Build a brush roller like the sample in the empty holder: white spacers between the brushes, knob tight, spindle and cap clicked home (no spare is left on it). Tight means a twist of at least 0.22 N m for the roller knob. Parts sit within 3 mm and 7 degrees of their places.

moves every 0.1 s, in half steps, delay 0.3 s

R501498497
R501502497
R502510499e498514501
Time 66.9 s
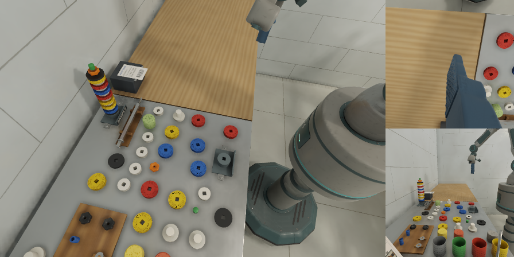C556 R561604413501600499457500410090e620483363

R502522499e500528500
R503534496e500540500
R501544497e496544502
R501554497e492546506
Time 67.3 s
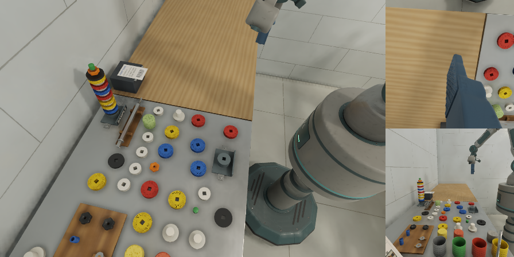C556 R561606413501600499457500410090e620486363

R502550499e494544505
R502542499e498542501
R502538499e500542500
R501538497e498542501
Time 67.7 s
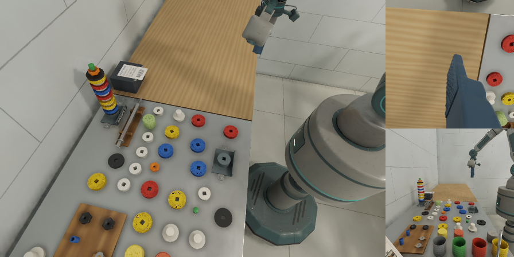C556 R561617413501600499457500410090e619495364

R501540497e498542501
R502540499e498544501
R502540499e498544501
R502536499e500542500
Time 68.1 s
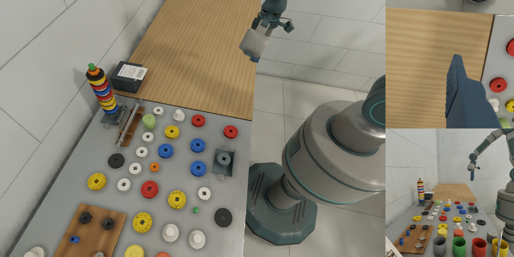C556 R561625413501600499457500410090e619502364

R501538497e498542501
R501538497e498542501
R501540497e496542502
R502538499e498542501
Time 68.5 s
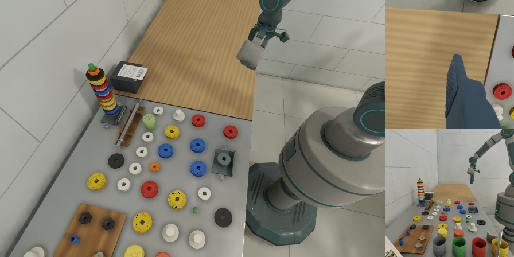C556 R561634413501600499457500410090e619511363

R502532499e502542499
R502522499e505536496
hold
hold
